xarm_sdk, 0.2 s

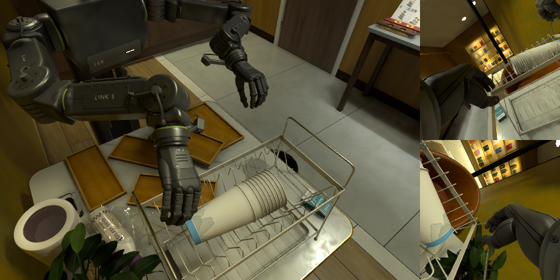R 742 -216 1093, 13 -47 -87, 96 -16 23, 14, tips 13 26 104, 18 53 105, 3 52 105, -11 53 102, -23 55 91. L 601 140 1061, 46 -24 -85, -87 8 -49, 18, tips 13 -24 105, 18 -54 106, 3 -54 106, -11 -54 102, -23 -57 92. Base. Camera 950 -333 1509, -51 48 -71, 68 73 0
right.set_servo_cartesian([741.5, -216.4, 1092.6, 165.1, 25.1, 74.1])
right.set_gripper_position(148)
right.move_thumb(12.7, 25.9, 104.1)
right.move_index(17.6, 52.6, 105.1)
right.move_middle(3.0, 52.4, 105.2)
right.move_ring(-10.6, 53.1, 102.3)
right.move_little(-23.4, 54.9, 91.5)
left.set_servo_cartesian([601.4, 140.1, 1061.3, -150.1, -9.9, -100.9])
left.set_gripper_position(186)
left.move_thumb(12.7, -23.5, 104.8)
left.move_index(17.6, -53.6, 105.8)
left.move_middle(3.4, -54.0, 105.5)
left.move_ring(-10.5, -54.1, 102.3)
left.move_little(-23.1, -56.6, 91.8)
base.move(0.0, 0.0, 0.0)

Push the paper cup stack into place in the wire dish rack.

right.set_servo_cartesian([741.6, -216.2, 1092.5, 165.1, 25.2, 74.1])
right.move_thumb(12.6, 25.8, 104.1)
right.move_index(17.6, 52.8, 104.8)
right.move_middle(3.0, 51.9, 105.2)
right.move_ring(-10.7, 53.5, 102.3)
right.move_little(-24.1, 54.0, 92.0)
left.set_gripper_position(0)
left.move_thumb(14.7, -44.5, 97.8)
left.move_index(16.6, -41.6, 101.9)
left.move_middle(3.4, -47.0, 103.5)
left.move_ring(-10.5, -53.2, 102.3)
left.move_little(-23.1, -54.5, 91.6)
base.move(0.0, -0.1, 0.0)
